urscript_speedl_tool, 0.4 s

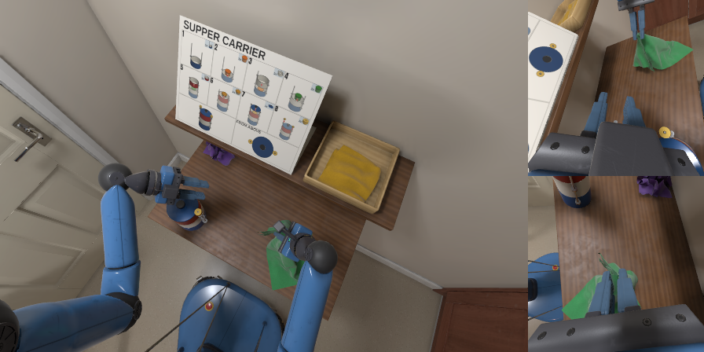R 66 817 160, -35 84 42, 46 -23 86, 11. L -170 713 263, 84 54 6, -36 64 -68, 28. Base. Camera 1037, 2 92 40, 100 -2 0

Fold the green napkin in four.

speedl(in_tool([-0.010, 0.011, -0.029, -0.05, 0.07, -0.02]), a=5) # right
rq_move(236) # right
speedl(in_tool([0.000, 0.000, 0.000, 0.00, 0.00, 0.00]), a=5) # left
rq_move(178) # left
set_base([0.000, 0.000, 0.000])
